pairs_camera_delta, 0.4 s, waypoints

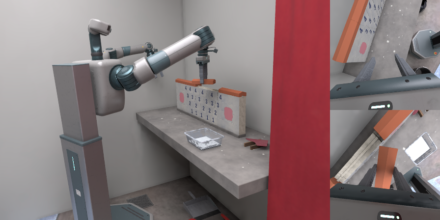R 259 -194 1706, 7 97 25, -47 25 -84, 56. L -50 -284 2129, 36 93 -4, -66 23 -71, 70. Base. Camera 592, -6 -97 -25

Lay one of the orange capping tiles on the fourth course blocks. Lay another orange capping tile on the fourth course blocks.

R: position x=+58 y=-4 z=+35 rotation rx=+1.8 ry=+24.4 rz=+6.2 grip=-10 | L: position x=+0 y=+0 z=+0 | base forward=+0 left=+0 turn_left=+0.0
